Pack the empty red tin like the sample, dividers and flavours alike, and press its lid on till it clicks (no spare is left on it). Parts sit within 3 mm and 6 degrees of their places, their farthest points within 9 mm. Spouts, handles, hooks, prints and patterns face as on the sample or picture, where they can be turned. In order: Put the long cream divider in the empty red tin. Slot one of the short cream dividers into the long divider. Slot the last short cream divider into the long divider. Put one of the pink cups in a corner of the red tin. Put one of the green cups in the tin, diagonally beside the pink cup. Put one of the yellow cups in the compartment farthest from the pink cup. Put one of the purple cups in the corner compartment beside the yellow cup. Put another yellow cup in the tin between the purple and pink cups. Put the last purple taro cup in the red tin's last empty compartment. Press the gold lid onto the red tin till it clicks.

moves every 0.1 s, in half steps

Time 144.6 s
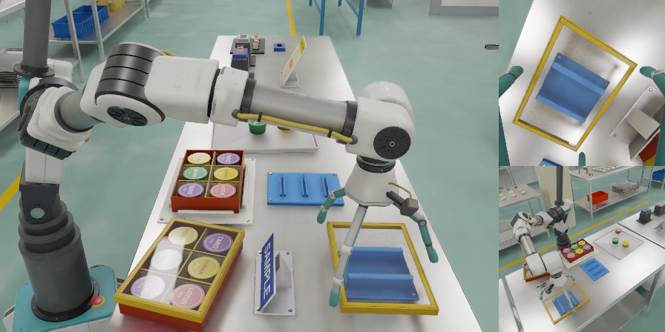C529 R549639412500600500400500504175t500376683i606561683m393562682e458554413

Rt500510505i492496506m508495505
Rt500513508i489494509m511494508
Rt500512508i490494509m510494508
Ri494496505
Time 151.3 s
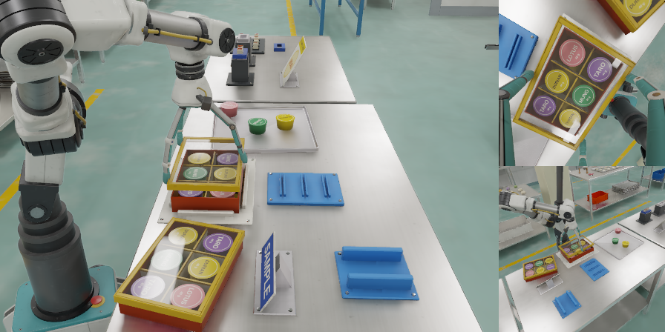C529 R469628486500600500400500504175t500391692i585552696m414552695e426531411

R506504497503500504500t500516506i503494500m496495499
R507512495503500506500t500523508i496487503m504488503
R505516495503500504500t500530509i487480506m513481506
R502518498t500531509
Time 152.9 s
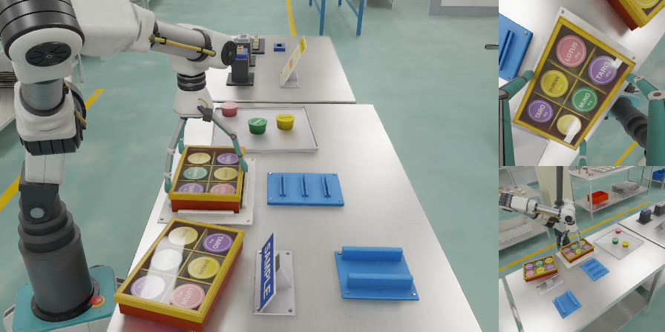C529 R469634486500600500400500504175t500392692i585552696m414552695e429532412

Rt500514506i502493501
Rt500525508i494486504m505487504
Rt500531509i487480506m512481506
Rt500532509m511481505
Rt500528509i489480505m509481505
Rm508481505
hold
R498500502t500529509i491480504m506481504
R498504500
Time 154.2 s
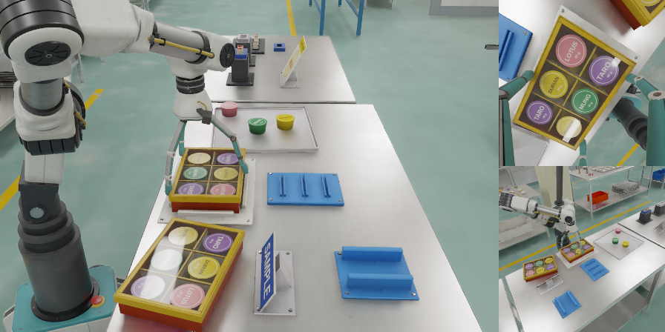C529 R469635486501600500400501504175t500392692i585551696m415552695e429532412

R500514500t500531510m504481504
R500514500
hold
Rt500525508i477484507m521485507
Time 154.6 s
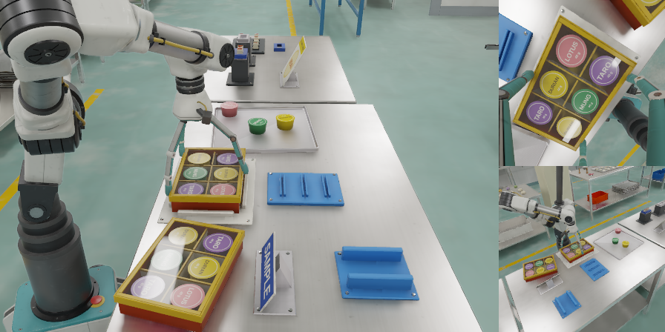C529 R469636486502600500400502504175t500392692i585552696m414552695e429532412

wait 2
Ri485482506m515483506
hold
Ri487481505m513482505
R498514500
R498518500m512481505
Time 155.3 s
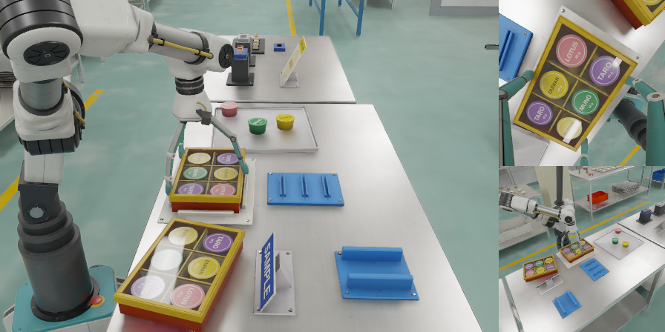C529 R470636486503600500400503504175t500392692i579552697m420553696e429532412

R498522500i488481505
R498526500i483484506m516484506
R500528500
R500530498
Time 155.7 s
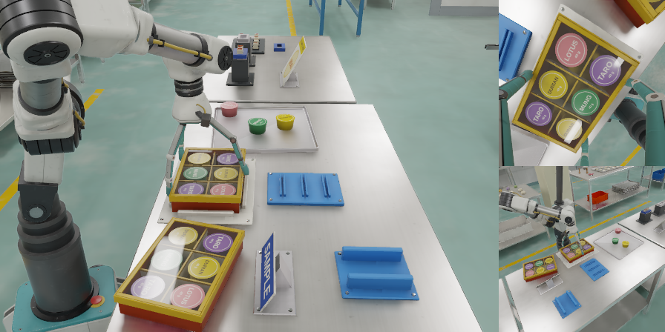C529 R470637486503600501400503505175t500391691i575552698m423553697e429532412

hold
hold
hold
R498512498
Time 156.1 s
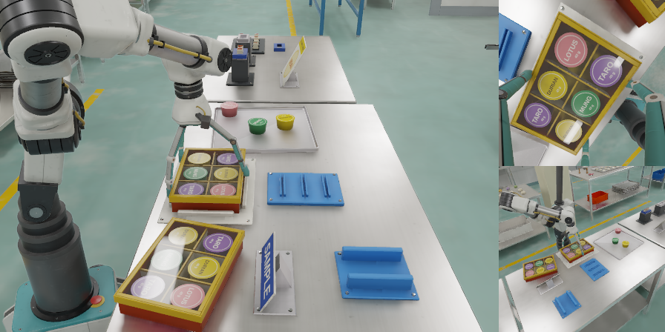C529 R470638486504600501400504504175t500390691i573553699m425554697e429532412

R498506498
R498500500
R498496500t500519508i490489504m509489504
R498494500t500506502i497496501m503496501
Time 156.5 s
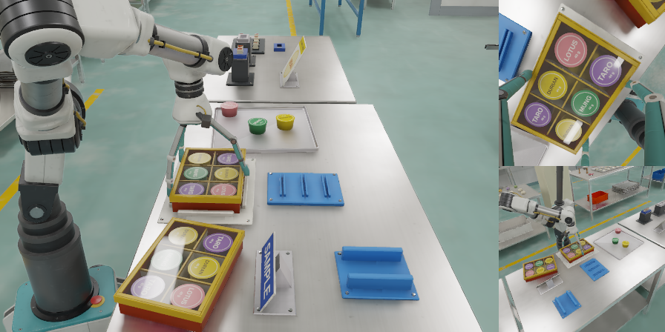C529 R470638486503600500400503504175t500390691i573552699m425553698e429532412

Rt500500499i501500500m499500500
Rt500499499i502501500m498501500
R496498501t500499499i503501500m497501500
Rt500498499i503501500m497501500
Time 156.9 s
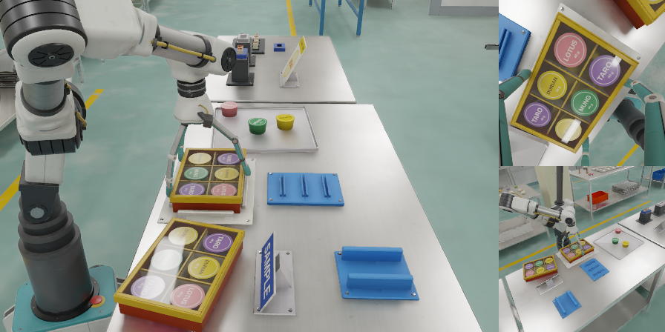C529 R470637486501600500400501504175t500387689i575554699m423555697e430532412

Rt500495496i507502500m494501500
Rt500487493i517504493m485503495
Rt500490495i519503491m483503492
Rt500496499i514501492m487501493
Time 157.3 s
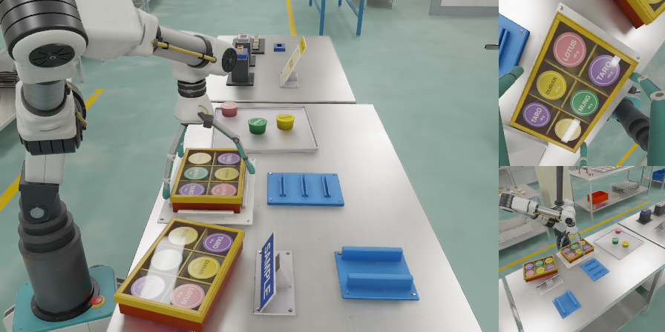C529 R470637486500600500400500504175t500377683i590557693m409557693e430532412

R498496502t500503501
R498488502t500505502i502499499m498499499
R498476502t500505502
R498458500t500504502m500499500
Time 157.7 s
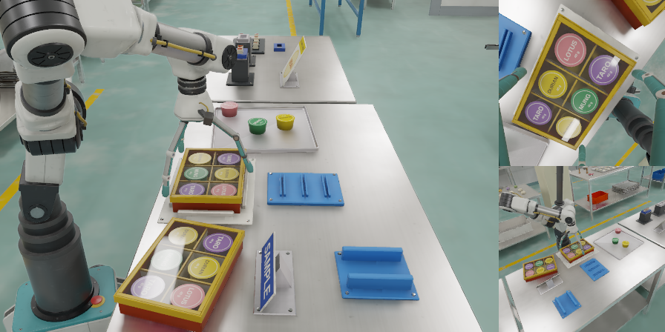C529 R470635486500600500400500504175t500382685i597556690m403557690e429532412

R496440501t500505503
R496414501t500505503
R490392502t500504503e473504484
R468384503e474512476
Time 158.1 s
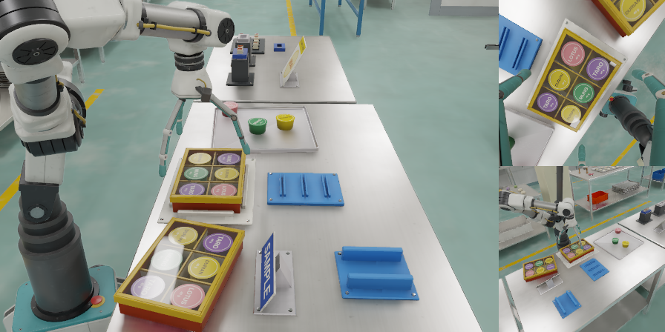C529 R469621486500600500400500504175t500387689i597556690m403556690e424531410

R444390503e466510475
R421412503e456506479
R415436504
R428462504
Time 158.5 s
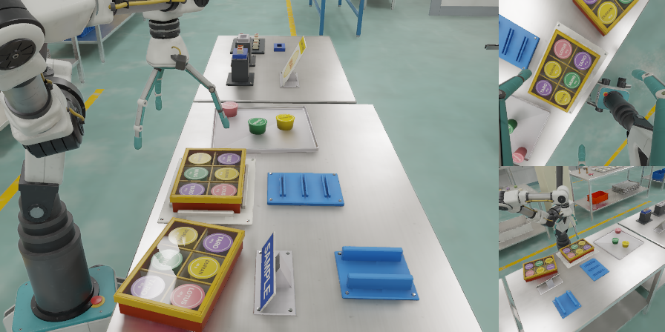C529 R457606486501600500400501504175t500388690i597556690m403556690e416532407

R450478504
R472488503
hold
hold
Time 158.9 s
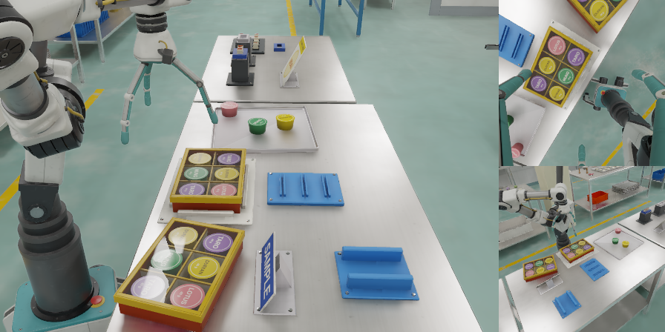C529 R452604486501600500400501504175t500388690i597556690m403556690e413532406

hold
hold
hold
hold
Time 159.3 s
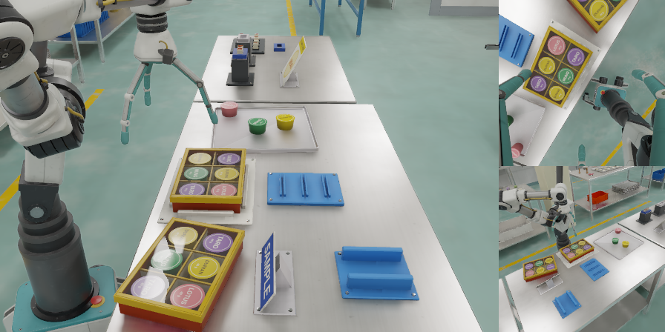C529 R452604486500600500400500504175t500388690i597556690m403556690e413532406

hold
R496498503
hold
hold
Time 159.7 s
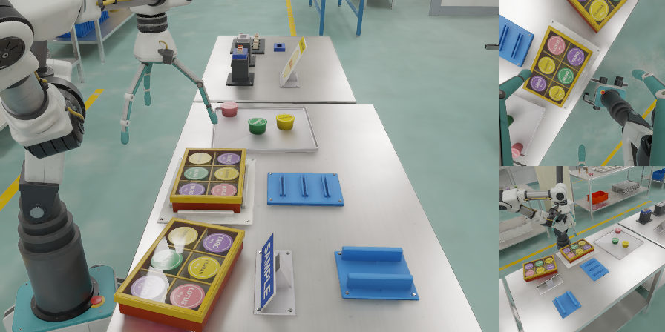C529 R452604486500600500400500504175t500388690i597556690m403556690e413532406

done
